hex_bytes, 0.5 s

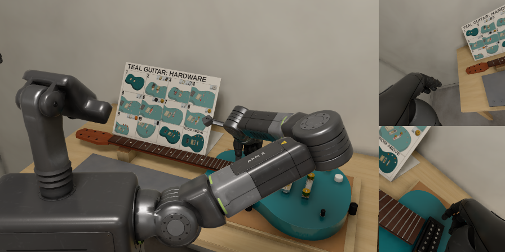R 154 714 991, 0 100 -1, 41 1 91, 48, tips 15 3 125, 15 90 126, 7 43 75, -10 40 66, -22 39 59. L -528 357 921, 1 100 1, -1 1 -100, 96, tips 15 12 123, 21 -106 124, 4 -106 125, -13 -107 122, -28 -104 102. Base. Camera 817, -1 51 86, 100 2 0

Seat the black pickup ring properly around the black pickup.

7F980587F8008008007ED8008008008008008008008008008008008008008008008068027FE800800800000800800800800800800800800800800800800800800800800800800
